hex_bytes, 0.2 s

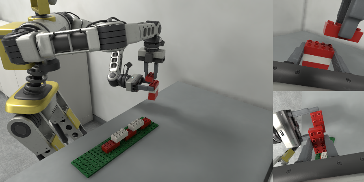R 70 381 897, 1 100 0, 94 -1 -35, 30. L 86 445 924, 94 0 -34, -34 0 -94, 63. Base. Camera 570, 1 46 89, 100 -1 0

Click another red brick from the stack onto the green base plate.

5CB78F87B80C7FB895FEE800800800800800800847800800800
